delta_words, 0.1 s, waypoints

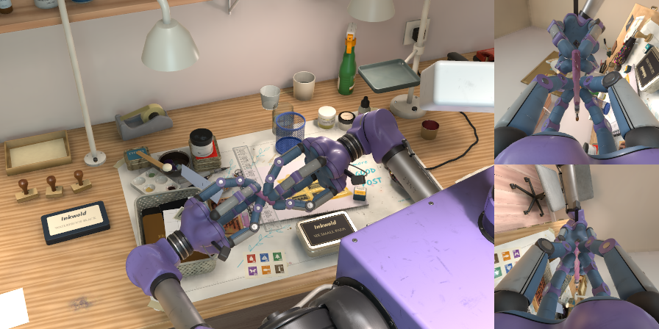R 45 954 1003, -83 26 -49, -55 -48 68, 12, tips 0 -16 179, 17 1 178, 1 16 179, -16 0 178. L 1 973 1036, 80 -24 55, 59 48 -65, 15, tips 0 19 177, 16 -3 176, 3 -16 176, -17 3 177. Camera 1946, -1 65 76, 100 1 0

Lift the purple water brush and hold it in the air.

R right 1 away 1 tipaway 1 tipright 1 open 2t500498500i502500500m500502500r498500500 L left 1 up 1 near 1 cw 1 close 15t500483489i479509486m493522486r523494485
